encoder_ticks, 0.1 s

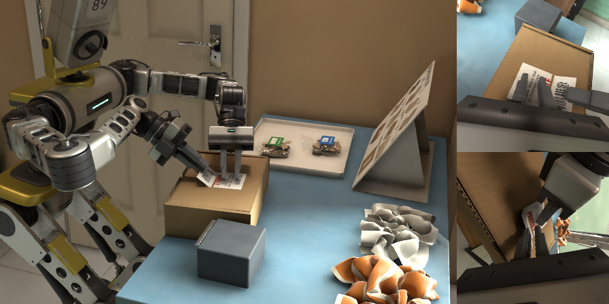R joints 96 37 -88 136 -137 94 -1, 441 -82 116, 81 7 -57, 57 9 82, 10. L joints 83 22 -73 91 -94 58 -5, 512 -72 100, 25 -68 -69, -94 -33 -1, 20. Torso joints 229. Base. Camera 930 -1190 717, -32 85 -42, 93 36 1
3141,2469,1049,3596,487,3112,2042,10,2990,2303,1223,3080,982,2712,1994,20,229,0,0,2048

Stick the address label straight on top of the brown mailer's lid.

3151,2471,1063,3613,504,3128,2049,10,2984,2298,1214,3070,984,2720,1991,20,229,0,0,2048
